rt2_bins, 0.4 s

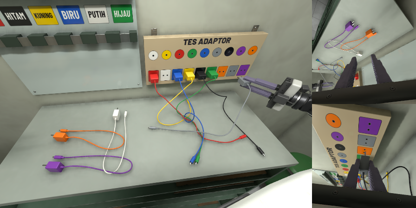R 469 -598 159, 90 43 0, 0 0 -100, 23. L 467 318 261, 38 -57 -73, 84 53 2, 40. Base. Head -22 43. Camera 147 -32 500, 68 -27 -68, -38 -93 0

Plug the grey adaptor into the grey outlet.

0 147 124 129 128 129 127 255 128 128 128 128 128 128 174 128 128 128 128 128
